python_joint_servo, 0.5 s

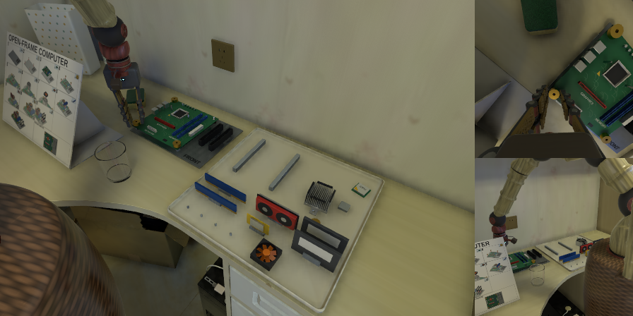R joints -12 40 34 72 1 33 -14, 653 140 831, -1 0 -100, 44 -90 -1, 27. Torso joints 313. Base. Camera -2 -407 1379, 70 21 -68, 29 -96 0
arm.servo_j([-0.217, 0.701, 0.600, 1.257, 0.009, 0.582, -0.242])
arm.gripper.move(0.027)
torso.move(0.313)
base.move(0.000, 0.000, 0.000)

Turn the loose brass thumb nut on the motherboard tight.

arm.servo_j([-0.218, 0.704, 0.598, 1.253, 0.002, 0.588, -0.580])
arm.gripper.move(0.029)
